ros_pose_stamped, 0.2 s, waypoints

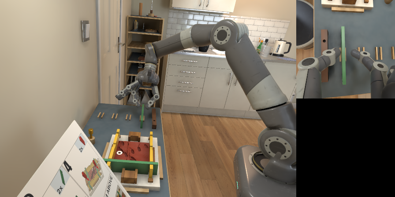R 600 -173 96, -6 52 -85, 96 26 9, 24, tips 0 -25 176, 30 124 157, 0 23 178, -30 124 157. Base. Camera 327 604 488, 28 -87 -40, -94 -34 8
pose: {position: {x: 0.6002, y: -0.1730, z: 0.0955}, orientation: {x: -0.575, y: -0.772, z: -0.197, w: 0.186}}
gripper: {position: 0.0239}
thumb: {thumb_x: 0.0000, thumb_y: -0.0245, thumb_z: 0.1761}
index: {index_x: 0.0303, index_y: 0.1243, index_z: 0.1567}
middle: {middle_x: 0.0000, middle_y: 0.0227, middle_z: 0.1777}
ring: {ring_x: -0.0303, ring_y: 0.1243, ring_z: 0.1574}
base: {forward: 0.0000, left: 0.0000, turn_left: 0.000}

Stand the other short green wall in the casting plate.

pose: {position: {x: 0.6017, y: -0.1782, z: 0.0934}, orientation: {x: -0.571, y: -0.774, z: -0.196, w: 0.190}}
gripper: {position: 0.0244}
thumb: {thumb_x: 0.0000, thumb_y: -0.0244, thumb_z: 0.1762}
index: {index_x: 0.0303, index_y: 0.1237, index_z: 0.1574}
middle: {middle_x: 0.0000, middle_y: 0.0226, middle_z: 0.1775}
ring: {ring_x: -0.0303, ring_y: 0.1237, ring_z: 0.1580}
base: {forward: -0.0001, left: 0.0000, turn_left: 0.000}
